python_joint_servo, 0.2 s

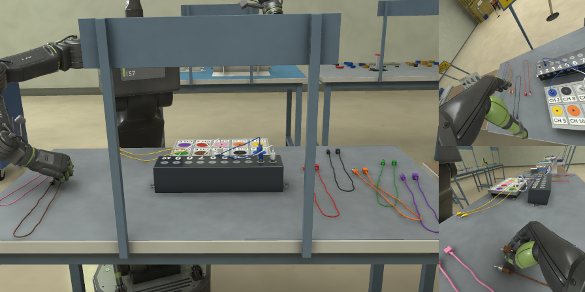R joints 77 63 -108 73 -35 80 113, 354 -325 33, -60 21 -77, 33 94 0, 3, tips 15 34 124, 16 59 125, 6 44 69, -10 40 61, -21 40 55. L joints 101 83 -65 115 87 -91 31, 407 383 345, 0 0 -100, -100 0 0, 96, tips 15 12 123, 21 -106 124, 4 -106 125, -13 -107 122, -28 -104 102. Torso joints 456. Base. Camera 1731 -366 530, -88 36 -31, 38 92 -2
right.servo_j([1.340, 1.102, -1.891, 1.274, -0.604, 1.390, 1.974])
right.gripper.move(0.003)
right.move_thumb(0.015, 0.034, 0.124)
right.move_index(0.016, 0.059, 0.125)
right.move_middle(0.006, 0.044, 0.069)
right.move_ring(-0.010, 0.040, 0.061)
right.move_little(-0.021, 0.040, 0.055)
left.servo_j([1.760, 1.453, -1.131, 2.008, 1.518, -1.581, 0.545])
left.gripper.move(0.096)
left.move_thumb(0.015, 0.012, 0.123)
left.move_index(0.021, -0.106, 0.124)
left.move_middle(0.004, -0.106, 0.125)
left.move_ring(-0.013, -0.107, 0.122)
left.move_little(-0.028, -0.104, 0.102)
torso.move(0.456)
base.move(0.000, 0.000, 0.000)

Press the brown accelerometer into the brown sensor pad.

right.servo_j([1.440, 1.188, -1.845, 1.469, -0.658, 1.354, 2.012])
right.gripper.move(0.000)
right.move_thumb(0.017, 0.045, 0.121)
right.move_index(0.017, 0.048, 0.121)
right.move_middle(0.006, 0.044, 0.067)
right.move_ring(-0.010, 0.040, 0.059)
right.move_little(-0.021, 0.040, 0.054)
left.servo_j([1.760, 1.454, -1.130, 2.009, 1.519, -1.581, 0.544])
